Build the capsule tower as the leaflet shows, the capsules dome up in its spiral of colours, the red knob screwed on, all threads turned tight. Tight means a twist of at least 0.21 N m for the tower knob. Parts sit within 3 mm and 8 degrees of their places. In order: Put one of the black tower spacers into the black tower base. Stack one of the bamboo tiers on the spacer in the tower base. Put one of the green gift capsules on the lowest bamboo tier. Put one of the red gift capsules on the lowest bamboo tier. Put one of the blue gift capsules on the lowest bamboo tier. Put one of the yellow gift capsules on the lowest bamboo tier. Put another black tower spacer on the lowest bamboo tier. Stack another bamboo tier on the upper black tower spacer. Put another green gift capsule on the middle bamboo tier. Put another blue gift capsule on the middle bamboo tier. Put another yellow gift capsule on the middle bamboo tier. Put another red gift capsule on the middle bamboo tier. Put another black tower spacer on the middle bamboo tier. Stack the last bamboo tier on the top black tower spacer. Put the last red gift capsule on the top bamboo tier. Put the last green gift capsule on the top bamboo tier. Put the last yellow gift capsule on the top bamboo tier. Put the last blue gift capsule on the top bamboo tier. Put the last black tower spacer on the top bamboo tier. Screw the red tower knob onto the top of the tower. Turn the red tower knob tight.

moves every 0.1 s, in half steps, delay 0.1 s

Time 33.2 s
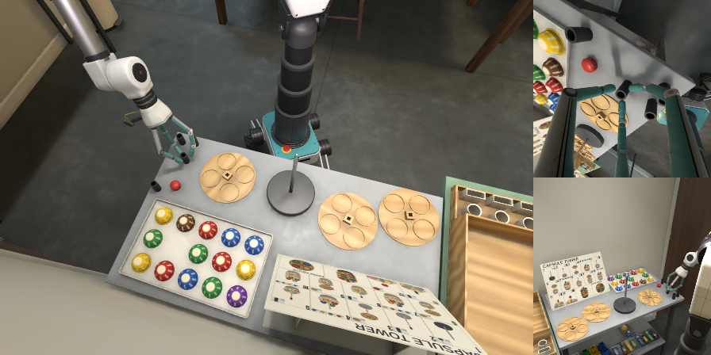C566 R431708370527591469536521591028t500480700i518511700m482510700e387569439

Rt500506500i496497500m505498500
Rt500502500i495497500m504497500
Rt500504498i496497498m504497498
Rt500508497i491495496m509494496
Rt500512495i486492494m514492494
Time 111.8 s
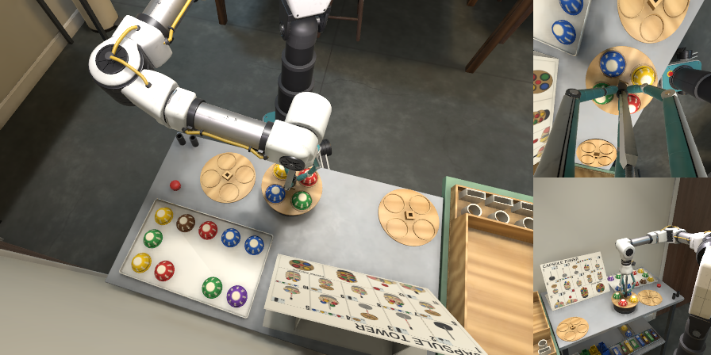C566 R516687338498600502543499591019t500485699i514509699m487507700e433605359

Rt500497500i501501499m498501500
Rt500497500i502501500m498501500
Rt500493500i507503500m493504500
Ri506503500
Rt500495500i504502500
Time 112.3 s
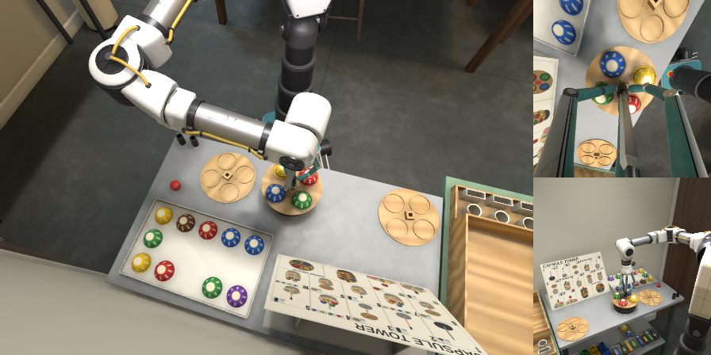C566 R516687338498600502543499590031t500478699i520512699m481511700e433605359

hold
R501490502
R501474502
R503464503
R508464502
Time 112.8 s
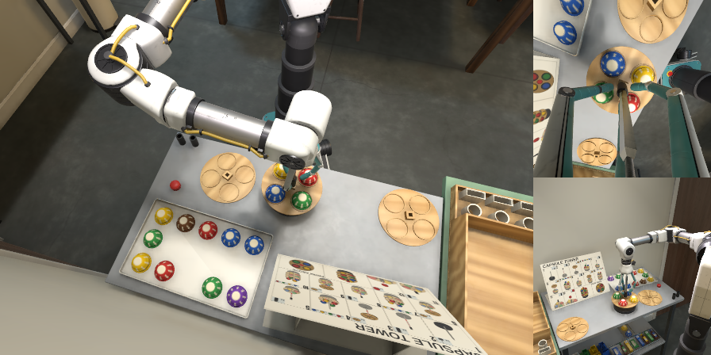C566 R516684338498600502542499591038t500475699i522513699m478512700e432605359

R515474504500498500500
R527486506500496500500
R546500507500492500500t500499500i501500500m499501500
R573512508500488500500
R598522505500480500500
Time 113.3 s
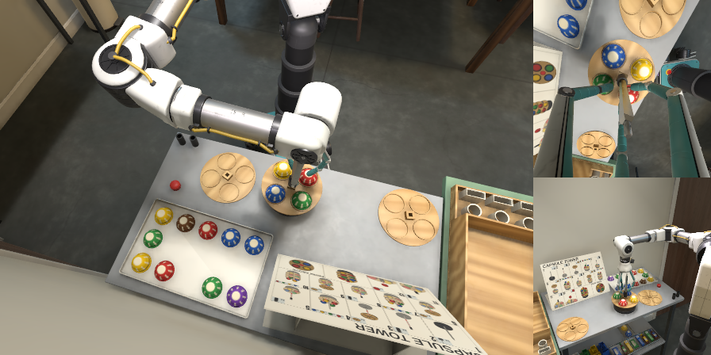C566 R521681338498600502540499592038t500474699i522513699m478513700e436604357

R618526501499474498500
R627528491499468498500
R630530481499464498500
R631530473499462498500
R630530469499460498500
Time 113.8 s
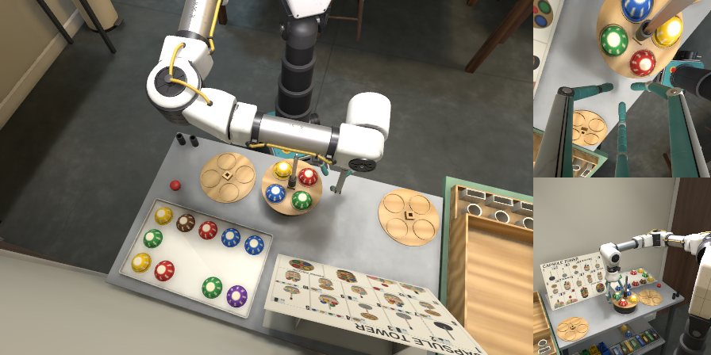C566 R550688336498600502516498599039t500474699i523513699m477513700e464609348

R628530466499460498500
R629530464497458497500
R628530462497458497500
R628530460497458497500
R624530459497458497500
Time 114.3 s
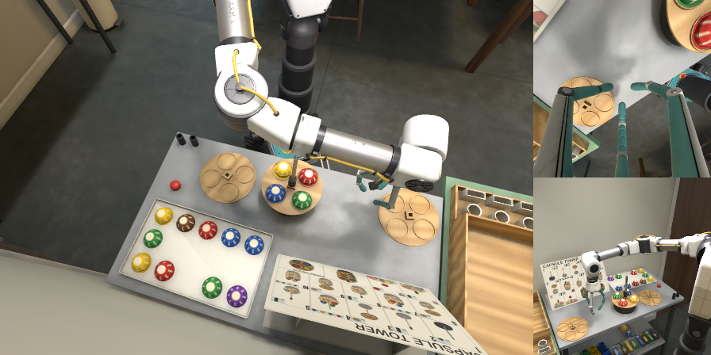C566 R576695328499600502487498599039t500474699i523513699m477513700e488612347

R622532458497458497500
R611530463497462497500
R592530468496468499500
R564528479496478499500
R537528488496486499500
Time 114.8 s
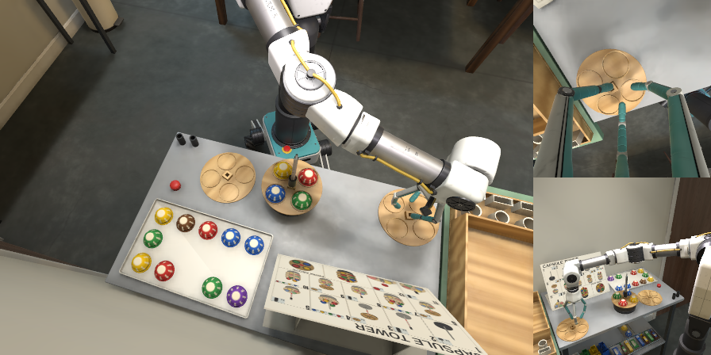C566 R600702320499600502460498592039t500474699i523513699m477513700e519612355

R516524494
R505514497
R502506501
hold
hold
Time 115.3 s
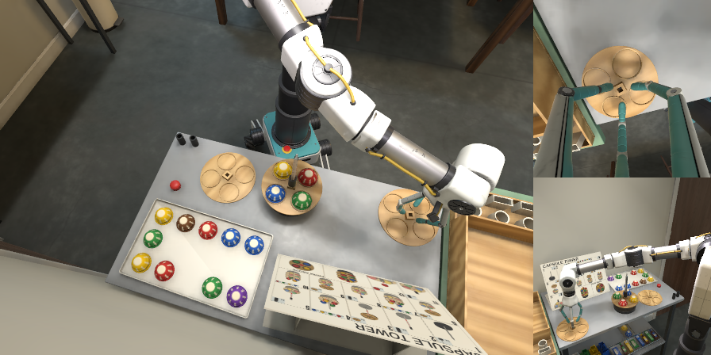C566 R603706318499600500456499590039t500474699i523513699m477513700e527614359

R499498502
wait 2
R495508503
R491520502501502498500
R491526502
R495526503
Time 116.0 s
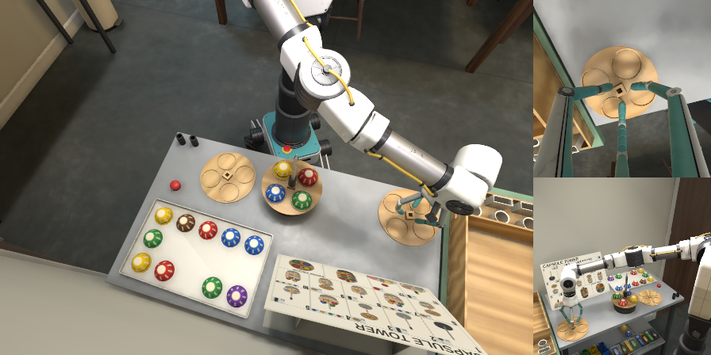C566 R602708318500600500456500590039t500474699i523513699m477513700e525615359

R499520504
R501514504
R501506502
hold
hold
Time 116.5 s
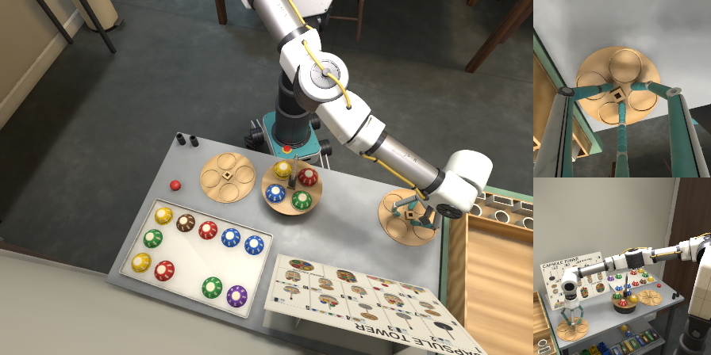C566 R602712318500600501457500590039t500474699i523513699m477513700e526617360

Rt500503500i498499500m503498500
Rt500508500i493496500m505497500
Rt500510500i491495500
Rt500505500i496498500m505497500
Rt500501500m501499500
Rt500504498i495498498m508495497
